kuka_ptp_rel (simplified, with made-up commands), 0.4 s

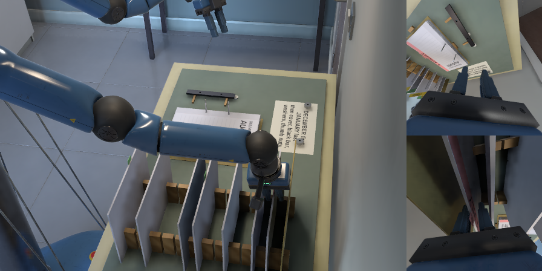R joints 3 52 30 16 -73 -87, 739 -187 190, 18 25 -95, -98 17 -14, 22. L joints 38 37 66 28 -100 -82, 596 482 244, 30 -36 -88, 76 65 0, 30. Torso joints 833. Base. Camera 650 -1073 1214, -6 73 -68, 100 3 -6

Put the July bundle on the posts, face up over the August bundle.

R: PTP_REL {A1 -0.01, A2 0.69, A3 -1.58, A4 0.07, A5 0.80, A6 -0.27}
R: GRIP(0.0)
L: PTP_REL {A1 -0.02, A2 0.09, A3 -0.22, A4 -0.02, A5 0.10, A6 -0.03}
